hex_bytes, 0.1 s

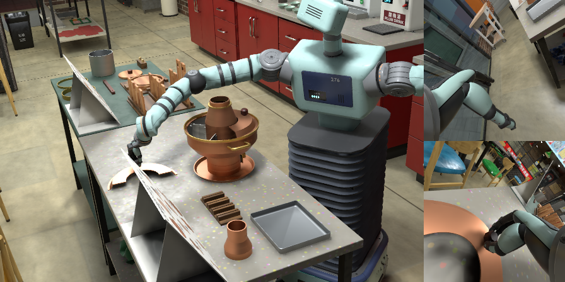R -347 898 1707, 1 100 0, -61 1 79, 19, tips 12 25 104, 18 56 105, 3 56 105. L 647 832 1233, 0 100 0, 60 0 80, 81, tips 12 10 103, 18 -89 104, 4 -89 105. Base. Camera 1687, -3 44 90, 100 7 0

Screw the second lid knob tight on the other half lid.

8037FE7F980380A84BF137ED7A081A80684D8137FB82E810800800800800800800000800800800800800800800800800800800800
